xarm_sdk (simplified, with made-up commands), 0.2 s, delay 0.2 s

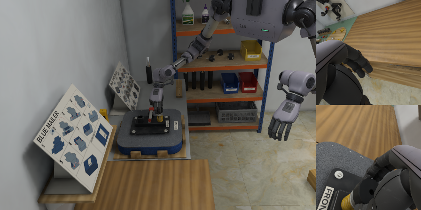R 387 -409 206, -1 0 -100, 86 51 -1, 38, tips 15 20 124, 23 72 125, 5 74 125, -12 40 58, -27 38 53. L 389 330 417, 0 0 -100, -100 0 0, 60, tips 15 -9 125, 24 -85 126, 5 -85 125, -14 -85 122, -36 -85 110. Base. Camera 1329 711 1143, -54 -66 -52, -74 67 -7
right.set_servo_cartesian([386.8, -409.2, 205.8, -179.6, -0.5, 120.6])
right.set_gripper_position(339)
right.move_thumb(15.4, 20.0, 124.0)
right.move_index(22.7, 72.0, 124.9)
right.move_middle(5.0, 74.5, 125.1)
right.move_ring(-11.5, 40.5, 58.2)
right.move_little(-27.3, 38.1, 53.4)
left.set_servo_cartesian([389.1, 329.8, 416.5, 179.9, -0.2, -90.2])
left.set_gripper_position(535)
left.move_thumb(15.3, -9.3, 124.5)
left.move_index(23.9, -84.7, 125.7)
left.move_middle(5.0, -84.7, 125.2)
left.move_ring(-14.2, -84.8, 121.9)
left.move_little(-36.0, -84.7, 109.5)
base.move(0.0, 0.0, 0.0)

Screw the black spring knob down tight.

right.set_servo_cartesian([391.5, -409.8, 205.8, -179.9, -0.2, 73.4])
right.set_gripper_position(207)
right.move_thumb(18.0, 49.8, 114.9)
right.move_index(21.8, 56.5, 121.0)
right.move_middle(5.0, 58.1, 120.0)
right.move_ring(-11.4, 41.1, 56.9)
right.move_little(-27.4, 39.7, 50.7)
left.set_servo_cartesian([389.4, 329.7, 416.7, 180.0, -0.2, -90.2])
left.set_gripper_position(531)
left.move_thumb(15.3, -9.6, 124.5)
left.move_index(24.0, -84.5, 125.7)
left.move_middle(5.0, -84.6, 125.2)
left.move_ring(-14.1, -84.3, 121.8)
left.move_little(-35.9, -84.7, 109.5)
base.move(-0.2, -0.2, 0.0)
